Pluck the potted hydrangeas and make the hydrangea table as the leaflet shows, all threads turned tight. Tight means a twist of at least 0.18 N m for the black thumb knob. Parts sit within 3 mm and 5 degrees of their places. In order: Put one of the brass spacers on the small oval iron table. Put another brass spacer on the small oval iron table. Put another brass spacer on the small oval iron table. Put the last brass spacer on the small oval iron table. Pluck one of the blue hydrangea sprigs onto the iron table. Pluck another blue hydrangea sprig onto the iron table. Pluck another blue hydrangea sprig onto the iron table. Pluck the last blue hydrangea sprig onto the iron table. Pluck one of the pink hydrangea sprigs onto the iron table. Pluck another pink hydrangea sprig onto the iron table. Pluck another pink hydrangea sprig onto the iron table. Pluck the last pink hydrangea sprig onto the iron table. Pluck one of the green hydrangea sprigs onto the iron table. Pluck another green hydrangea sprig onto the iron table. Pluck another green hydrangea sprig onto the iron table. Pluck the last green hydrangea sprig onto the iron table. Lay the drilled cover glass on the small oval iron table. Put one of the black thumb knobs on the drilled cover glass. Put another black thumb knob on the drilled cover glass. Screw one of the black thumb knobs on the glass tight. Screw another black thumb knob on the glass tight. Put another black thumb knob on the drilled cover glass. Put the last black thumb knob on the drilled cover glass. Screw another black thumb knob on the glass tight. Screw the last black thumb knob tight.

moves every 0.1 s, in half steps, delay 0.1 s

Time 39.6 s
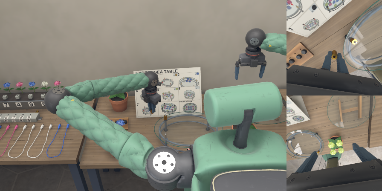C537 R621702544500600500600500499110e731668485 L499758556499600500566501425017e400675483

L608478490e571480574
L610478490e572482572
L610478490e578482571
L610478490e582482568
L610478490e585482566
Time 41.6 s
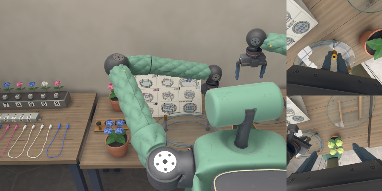C537 R622702544500600500600500499110e731668485 L578751550500600500566500425017e458662525

hold
hold
hold
L500518498
L498536498
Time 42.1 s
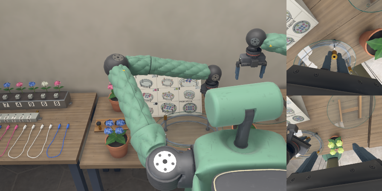C537 R622702544500600500600500499110e731668485 L577751550500600500566500425017e458663524

L498536498
L498526498
L499516496
L499510496e509510506
hold
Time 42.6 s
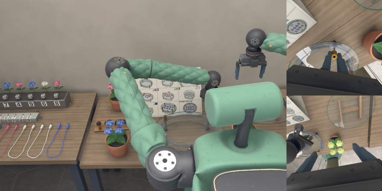C537 R622702544500600500600500499110e731668485 L577760550500600500566500425017e459668526

L498500498
hold
hold
L498502498
L498510498
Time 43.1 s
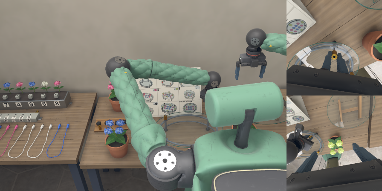C537 R622702544500600500600500499110e731668485 L577761550500600500566500425017e459667526

L500512498
L500510498
L498504498
hold
hold
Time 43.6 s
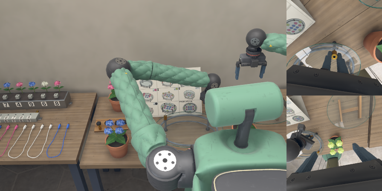C537 R622702544500600500600500499110e731668485 L577764550500600500566500425017e459669527

hold
L500508498
L500518498
L498522498
L497518496
L497510496
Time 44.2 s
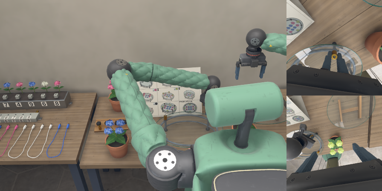C537 R622702544500600500600500499110e731668485 L577768550500600500566500425017e460671528

L498502498500500500513
hold
hold
hold
L500492498
L500468498e500488498
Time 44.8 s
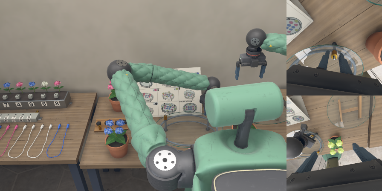C537 R622702544500600500600500499110e731668485 L577769550500600500566500425030e460673528

L495438497e497472492
L485414497e483466485
L469404500e467462476
L437424501500488500500e445472467
L411448504500478500500e423486459
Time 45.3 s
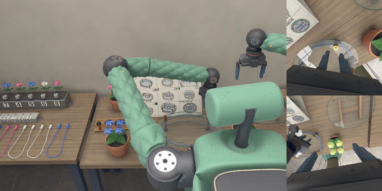C537 R622702544500600500600500499110e731668485 L574752550500600500566500425030e455663523

L395478505500476500500e417502456
L391500506500476500500e414514455
L389512504500476500500e418520454
L393518504500480500500e426522455
L391522504500480500500e424528451
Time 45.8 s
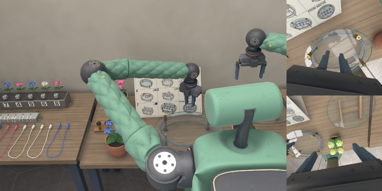C537 R621702544500600500600500499110e731668485 L547747552500600500581500441030e431662510

L391524504500478500500e430530450
L391524506500478500500e434532449
L391524506500478500500e435534447
L393522504500478502500e441530448
L393522504500478502500e447528447
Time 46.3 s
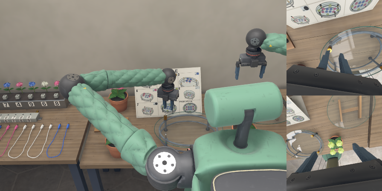C537 R621702544500600500600500499110e731668485 L517754554501600500591499459030e409669493

L393522506500478500500e449528444
L393522506500478500500e453530446
L393520506500478502500e458530449
L393522504500478502500e462530450
L393524504500478500500e467528451
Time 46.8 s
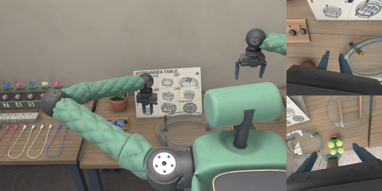C537 R621702544500600500600500499110e731668485 L487761556500600500598500479030e394677475

L393522506500478500500e469526451
L397520505500478502500e474526458
L395522505500478502500e476528460
L393522506500478500500e478524459
L393522506500478500500e484522466
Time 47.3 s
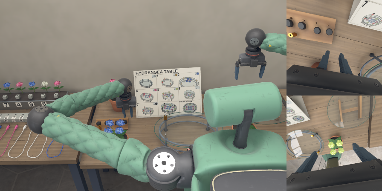C537 R621702544500600500600500499110e731668485 L458768557500600500600500500030e383684458

L395520505500478502500e486518470
L397522503500480502500e489516476
L397522503500480502500e489518476
L397520505500478502500e493514483
L418516505502482500500e496510491
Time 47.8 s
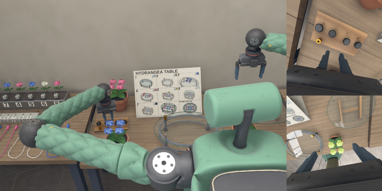C537 R621702544500600500600500499110e731668485 L428775559500600500598500520030e378690446

L442510503502488500500e500504500
L469502500500494502500
hold
hold
hold
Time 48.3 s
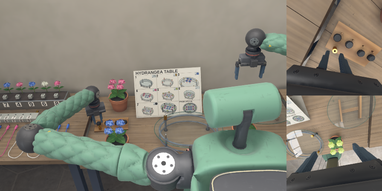C537 R621702544500600500600500499110e731669485 L414779560500600500595500530030e377692442

hold
hold
L504496497
L506496497
hold
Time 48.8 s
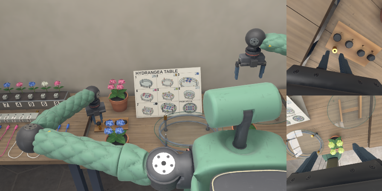C537 R621702544500600500600500500110e731669485 L414779560500600500595500530030e377692442

hold
hold
L502512498e506508519
L502528500e503518518
L502534498
L502534498
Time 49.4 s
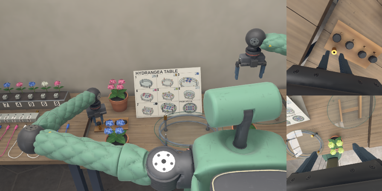C537 R621702544500600500600500499110e731668485 L414783560500600500595500530030e377694443

L502528498
L502516500
L502506498
hold
L502496498500500500470
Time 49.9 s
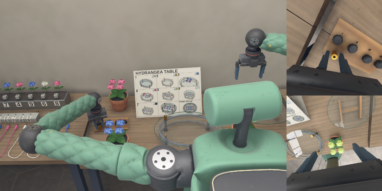C537 R621702544500600500600500499110e731668485 L414789560500600500595500530030e377695445

hold
hold
hold
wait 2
L502470498
L506442497
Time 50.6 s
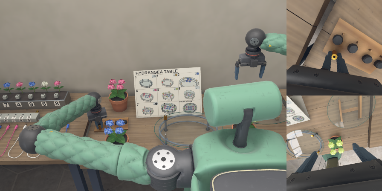C537 R621702544500600500600500499110e731668485 L414789560500600500595500530017e377695445

L517420491
L534410484
L556418473
L573438464e503482506
L584454460
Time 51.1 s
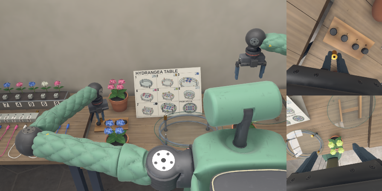C537 R621702544500600500600500499110e731668485 L421770557500600500595500530017e376694440

L590464457
L591474455
L593478454
L595482454
L596482456e510482533
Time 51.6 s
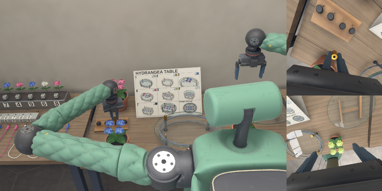C537 R621702544500600500600500499110e731668485 L445762545500600500595500530017e376691440

L594482456
L596480456
L593484454
L593484454e520482551
L593482454e522474555
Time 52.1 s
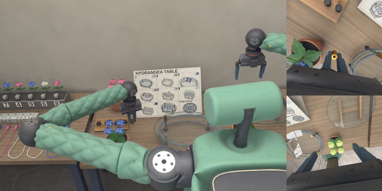C537 R621702544500600500600500499110e731668485 L471758534500600500595500530017e379688448

L596480456e528476564
L594482456e533476567
L595484454e538474572
L595482454e543474576
L588482459e544472573
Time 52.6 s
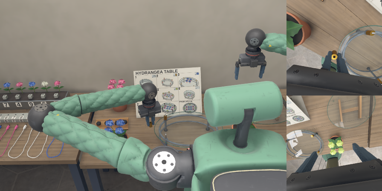C537 R621702544500600500600500499110e731668485 L496754522500600500595500530017e386681463

L573486464e540478564
L554488472e533484549
L528492485
hold
hold
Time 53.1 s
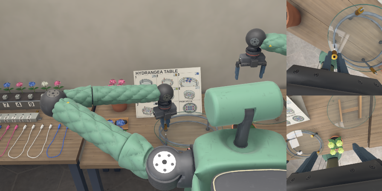C537 R621702544500600500600500500110e731668485 L513751514500600500595500530017e395675476

L500498498
L502502498
L502518500
L500534500
L500534500
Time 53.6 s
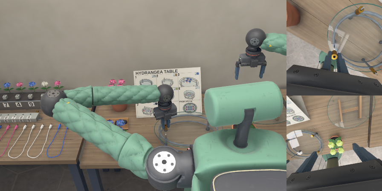C537 R621702544500600500600500499110e731668485 L513753514500600500595500530017e395676477

L500526498
L500516498
L500512498
L502506498
hold
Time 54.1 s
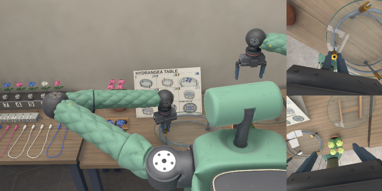C537 R621702544500600500600500499110e731668485 L513760514500600500595500530016e395680478

hold
hold
L500502498
L500508498
L500512498e506502509
L500512498
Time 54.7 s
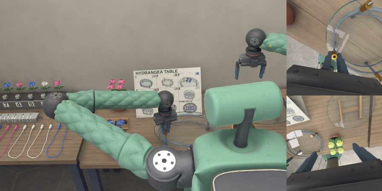C537 R621702544500600500600500499110e731668485 L513762514500600500595500530016e395681479

hold
hold
hold
L502508498
L502518498
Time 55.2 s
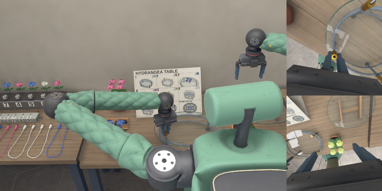C537 R621702544500600500600500499110e731668485 L513764514500600500595500530016e395681479

L500522498
L500520498
L500510498
L500502498500500500514
hold
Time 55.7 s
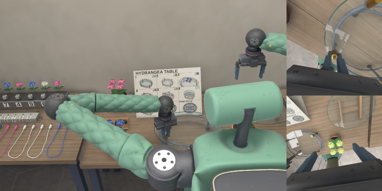C537 R621702544500600500600500499110e731668485 L513769514500600500595500530016e396683480

hold
hold
L502492498
L502472498
L500448498e501478496
L492426499502498500500e492466481
